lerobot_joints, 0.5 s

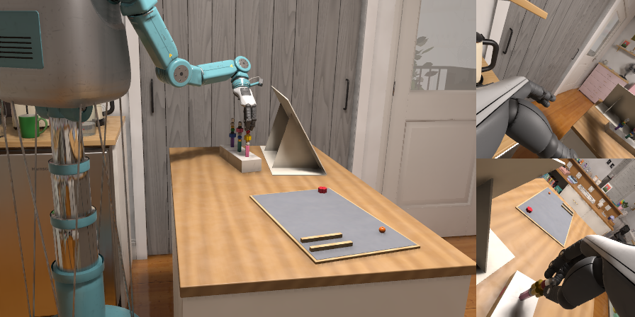R joints 26 8 30 70 -41 -112 110, 334 -502 157, 0 0 -100, -86 -51 0, 7, tips 13 36 123, 24 58 125, 6 59 125. L joints -19 29 20 111 96 -67 12, 326 252 299, -8 -92 -37, -99 4 12, 96, tips 15 12 123, 21 -106 124, 4 -106 125. Torso joints 586. Base. Camera -1132 -957 463, 91 31 -27, 32 -95 2
{"right_j1.pos": 26.3, "right_j2.pos": 7.8, "right_j3.pos": 29.9, "right_j4.pos": 70.0, "right_j5.pos": -41.1, "right_j6.pos": -111.9, "right_j7.pos": 109.7, "right_grip.pos": 8, "right_thumb_x.pos": 12.8, "right_thumb_y.pos": 36.0, "right_thumb_z.pos": 123.1, "right_index_x.pos": 24.2, "right_index_y.pos": 58.0, "right_index_z.pos": 124.5, "right_middle_x.pos": 6.3, "right_middle_y.pos": 58.5, "right_middle_z.pos": 125.0, "left_j1.pos": -19.1, "left_j2.pos": 29.1, "left_j3.pos": 20.1, "left_j4.pos": 110.6, "left_j5.pos": 95.7, "left_j6.pos": -67.4, "left_j7.pos": 11.6, "left_grip.pos": 100, "left_thumb_x.pos": 15.2, "left_thumb_y.pos": 12.0, "left_thumb_z.pos": 123.1, "left_index_x.pos": 21.2, "left_index_y.pos": -105.6, "left_index_z.pos": 124.2, "left_middle_x.pos": 4.1, "left_middle_y.pos": -106.2, "left_middle_z.pos": 125.3, "t1.pos": 585.8, "forward.pos": 0.0, "left.pos": 0.0, "turn_left.pos": 0.0}

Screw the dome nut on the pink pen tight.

{"right_j1.pos": 7.9, "right_j2.pos": 9.8, "right_j3.pos": 19.9, "right_j4.pos": 92.7, "right_j5.pos": -30.7, "right_j6.pos": -98.5, "right_j7.pos": 79.2, "right_grip.pos": 15, "right_thumb_x.pos": 13.7, "right_thumb_y.pos": 32.1, "right_thumb_z.pos": 123.1, "right_index_x.pos": 24.1, "right_index_y.pos": 61.5, "right_index_z.pos": 124.6, "right_middle_x.pos": 6.3, "right_middle_y.pos": 63.4, "right_middle_z.pos": 125.0, "left_j1.pos": -19.1, "left_j2.pos": 29.1, "left_j3.pos": 20.0, "left_j4.pos": 110.7, "left_j5.pos": 95.6, "left_j6.pos": -67.3, "left_j7.pos": 11.7, "left_grip.pos": 100, "left_thumb_x.pos": 15.1, "left_thumb_y.pos": 11.9, "left_thumb_z.pos": 123.1, "left_index_x.pos": 21.2, "left_index_y.pos": -105.6, "left_index_z.pos": 124.3, "left_middle_x.pos": 4.1, "left_middle_y.pos": -106.1, "left_middle_z.pos": 125.3, "t1.pos": 585.4, "forward.pos": 0.0, "left.pos": 0.0, "turn_left.pos": 0.0}
